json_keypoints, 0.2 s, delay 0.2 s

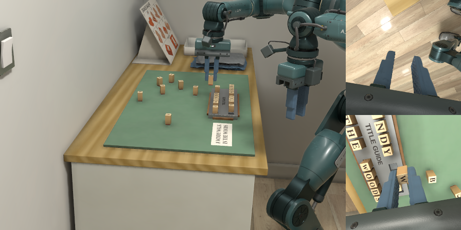R 221 -455 88, 1 0 -100, 69 -72 1, 15. L 414 6 149, 0 1 -100, -100 1 0, 27. Base. Camera 1353 629 562, -62 -69 -36, -75 66 2
{"right": {"points": [219.1, -455.8, 207.5, 208.8, -442.9, 87.4, 233.0, -468.1, 87.7]}, "left": {"points": [413.6, 4.9, 269.0, 390.5, 6.2, 149.0, 437.4, 5.6, 149.1]}, "base": [0.0, 0.0, 0.000]}

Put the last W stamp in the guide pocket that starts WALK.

{"right": {"points": [196.7, -447.1, 196.9, 187.4, -435.1, 76.9, 208.1, -458.2, 77.0]}, "left": {"points": [413.4, 5.2, 268.9, 390.3, 6.5, 148.8, 437.2, 5.9, 149.0]}}
